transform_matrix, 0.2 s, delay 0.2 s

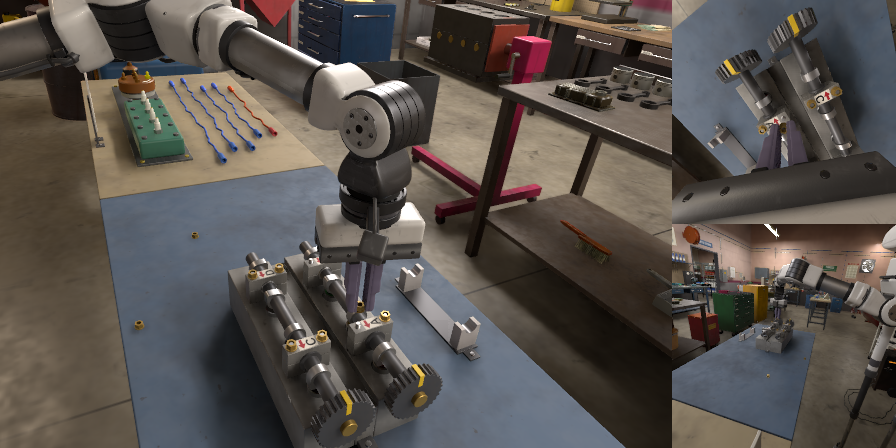R 676 -436 154, 0 1 -100, -87 49 0, 9. Base. Camera 357 -744 530, 56 64 -52, 77 -63 6
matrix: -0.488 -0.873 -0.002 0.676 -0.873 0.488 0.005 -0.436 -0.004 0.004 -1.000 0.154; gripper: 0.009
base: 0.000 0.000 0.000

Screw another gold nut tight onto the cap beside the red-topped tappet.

matrix: -0.485 -0.874 -0.001 0.676 -0.874 0.485 0.005 -0.437 -0.004 0.004 -1.000 0.141; gripper: 0.000
